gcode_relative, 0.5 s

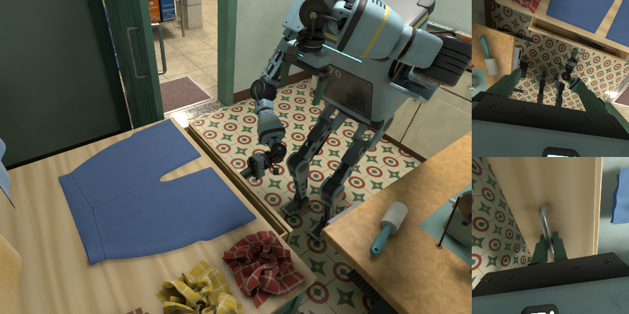R 555 -70 60, 97 -7 -21, 21 -2 98, 12. L 522 117 549, 1 0 -100, -1 -100 0, 110. Base. Camera 1137 569 974, -49 -55 -68, -77 63 4

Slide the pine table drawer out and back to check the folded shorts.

T1 G91 G1 X-41.4 Y3.4 Z0.0 A0.0 B0.0 C0.0 S0.0
